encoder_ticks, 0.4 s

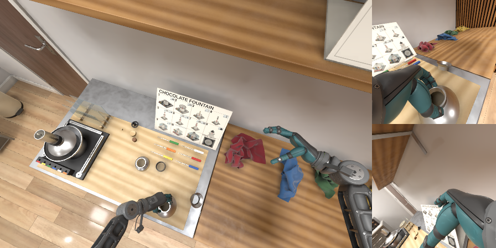R joints -38 37 27 116 117 -56 -4, 357 -309 424, -1 94 -34, 100 1 1, 96, tips 15 -12 123, 21 106 124, 4 106 125, -13 107 122. L joints -38 20 -17 97 60 -41 -58, 125 110 59, -28 -24 -93, -64 77 0, 50, tips 15 -11 124, 24 -76 125, 6 -77 125, -10 -40 58. Torso joints 646. Base. Head 0 68. Camera 217 0 985, 37 0 -93, 0 -100 0
1610,2470,2358,3371,3382,1407,2000,96,15,-12,123,21,106,124,4,106,125,-13,107,122,1614,2274,1851,3156,2730,1578,1385,50,15,-11,124,24,-76,125,6,-77,125,-10,-40,58,646,0,0,2048,2047,2824

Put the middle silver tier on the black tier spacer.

1610,2471,2359,3372,3382,1407,2002,96,15,-12,123,21,106,124,4,106,125,-13,107,122,1578,2301,1921,3246,2735,1546,1465,35,16,-35,120,23,-65,123,6,-63,122,-10,-41,57,645,0,0,2048,2045,2824
